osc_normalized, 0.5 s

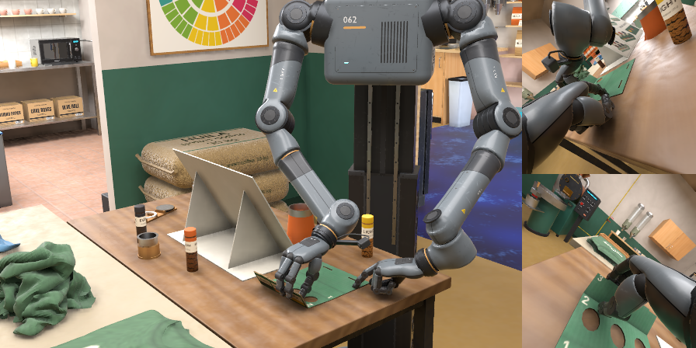R 543 -112 832, 33 -22 -92, 77 -49 40, 31, tips 17 23 124, 26 70 125, 6 71 125, -13 40 67. L 436 68 789, 1 -33 -94, -3 94 -33, 0, tips 35 -77 95, 29 -110 121, 6 -40 65, -13 -37 59. Base. Camera 1749 239 1459, -91 -32 -26, -32 95 -3

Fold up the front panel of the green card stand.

[-0.009, 0.009, 0.007, -0.009, -0.020, 0.007, 0.81, 0.005, 0.106, -0.006, 0.006, 0.031, 0.007, 0.000, -0.028, 0.000, 0.000, 0.000, 0.000, 0.000, 0.000, 0.000, 0.000, 0.000, 0.000, 1.00, 0.000, 0.000, 0.000, 0.000, 0.000, 0.000, 0.000, 0.000, 0.000, 0.000, 0.000, 0.000, 0.000, 0.000, 0.000]
